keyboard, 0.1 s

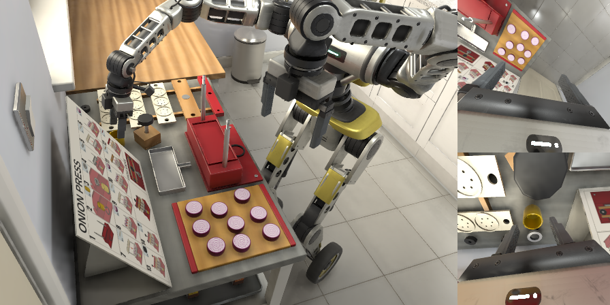R -291 732 891, -16 98 -9, 49 0 -87, 62. L 143 430 558, 0 100 0, 68 0 -73, 110. Base. Camera 801, 4 67 74, 100 -6 0

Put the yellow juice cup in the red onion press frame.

R> a2 f9 s1
